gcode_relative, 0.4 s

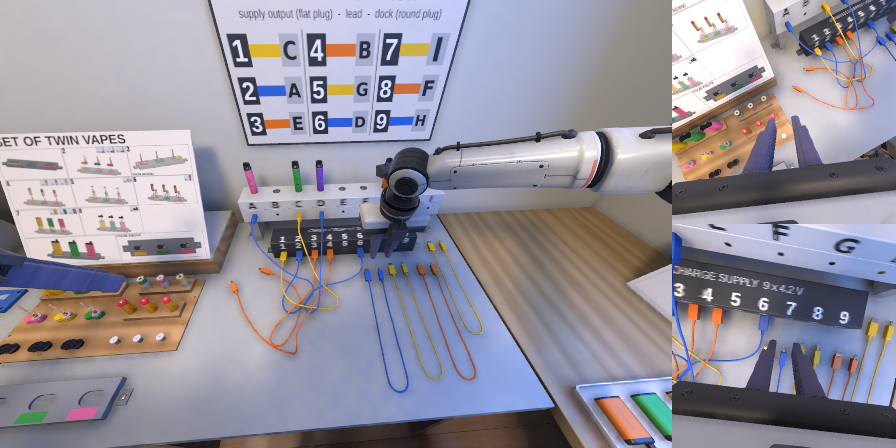R 516 -140 65, 20 1 -98, 2 -100 0, 26. L 363 328 215, 44 -17 -88, -35 -94 1, 26. Base. Head -4 42. Camera 153 -5 499, 74 -5 -67, -6 -100 0

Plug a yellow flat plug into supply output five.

T1 G91 G1 X-15.2 Y-31.3 Z-0.8 A0.0 B-2.9 C0.6 S25.8
